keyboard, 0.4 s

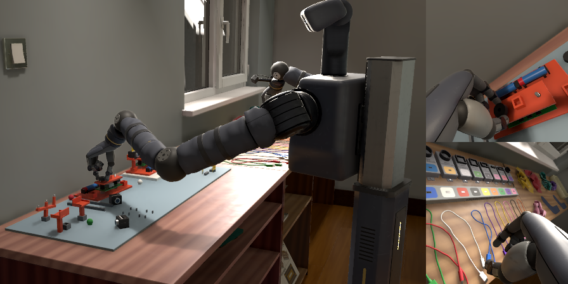R 242 339 2161, 8 100 4, -27 -1 96, 13, tips 15 27 124, 15 66 126, 7 44 74, -10 40 66, -22 39 60. L -362 476 1650, 0 100 -1, 93 -1 -37, 9, tips 16 -31 125, 15 -65 126, 6 -44 75, -9 -40 66, -21 -39 60. Base. Camera 551, 0 21 98, 100 -2 0

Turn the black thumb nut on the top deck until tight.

R> x1 L> a2 e41 x9 thumb 1 -17 -5 index 3 16 -6 middle 0 -1 -4 ring -1 0 -4 little 1 -2 -5
